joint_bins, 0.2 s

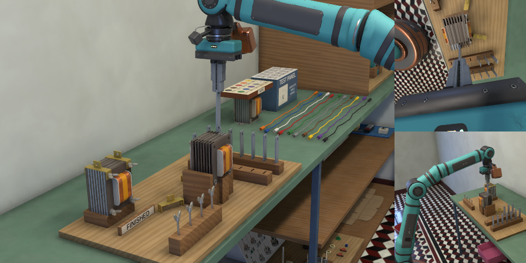R joints -8 16 64 3 100 89, 793 108 314, -1 4 -100, 99 15 0, 3. Base. Camera -61 1214 653, 61 -73 -31, -77 -64 -3

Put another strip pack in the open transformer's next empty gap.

128 126 136 129 121 128 0 128 128 128
